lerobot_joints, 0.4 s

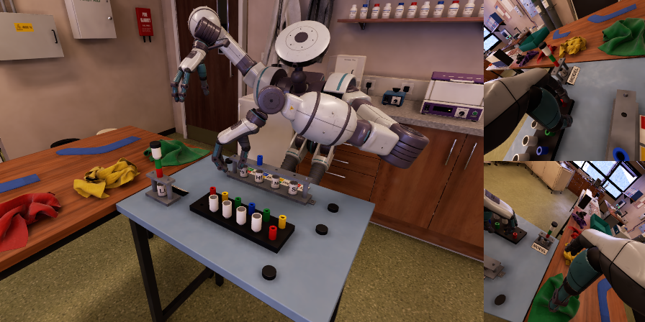R joints 20 134 37 119 102 -57 58, 658 -218 1151, 0 0 -100, 100 0 0, 119, tips 21 -14 152, 30 130 154, 6 130 155. L joints 118 42 -67 104 80 -73 16, 773 63 973, -2 0 -100, -71 71 1, 32, tips 22 -32 153, 34 -84 155, 9 -84 155. Torso joints 285. Camera 1387 544 1374, -73 -52 -45, -59 81 1
{"right_j1.pos": 20.3, "right_j2.pos": 134.3, "right_j3.pos": 36.5, "right_j4.pos": 119.5, "right_j5.pos": 102.4, "right_j6.pos": -57.4, "right_j7.pos": 58.0, "right_grip.pos": 100, "right_thumb_x.pos": 21.3, "right_thumb_y.pos": -13.5, "right_thumb_z.pos": 151.9, "right_index_x.pos": 30.0, "right_index_y.pos": 129.6, "right_index_z.pos": 153.6, "right_middle_x.pos": 5.7, "right_middle_y.pos": 130.3, "right_middle_z.pos": 154.5, "left_j1.pos": 118.4, "left_j2.pos": 42.1, "left_j3.pos": -67.1, "left_j4.pos": 104.0, "left_j5.pos": 79.9, "left_j6.pos": -73.4, "left_j7.pos": 15.8, "left_grip.pos": 27, "left_thumb_x.pos": 21.5, "left_thumb_y.pos": -31.8, "left_thumb_z.pos": 153.1, "left_index_x.pos": 33.9, "left_index_y.pos": -83.8, "left_index_z.pos": 154.5, "left_middle_x.pos": 9.2, "left_middle_y.pos": -83.8, "left_middle_z.pos": 154.7, "t1.pos": 285.0}

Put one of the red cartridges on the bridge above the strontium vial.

{"right_j1.pos": 20.3, "right_j2.pos": 134.3, "right_j3.pos": 36.5, "right_j4.pos": 119.5, "right_j5.pos": 102.4, "right_j6.pos": -57.4, "right_j7.pos": 58.0, "right_grip.pos": 100, "right_thumb_x.pos": 21.2, "right_thumb_y.pos": -13.5, "right_thumb_z.pos": 151.9, "right_index_x.pos": 30.0, "right_index_y.pos": 129.5, "right_index_z.pos": 153.6, "right_middle_x.pos": 5.7, "right_middle_y.pos": 130.2, "right_middle_z.pos": 154.5, "left_j1.pos": 116.0, "left_j2.pos": 36.1, "left_j3.pos": -69.2, "left_j4.pos": 93.6, "left_j5.pos": 76.6, "left_j6.pos": -69.0, "left_j7.pos": 10.7, "left_grip.pos": 27, "left_thumb_x.pos": 21.7, "left_thumb_y.pos": -31.9, "left_thumb_z.pos": 153.1, "left_index_x.pos": 33.8, "left_index_y.pos": -84.6, "left_index_z.pos": 154.9, "left_middle_x.pos": 9.2, "left_middle_y.pos": -83.6, "left_middle_z.pos": 154.7, "t1.pos": 285.3}
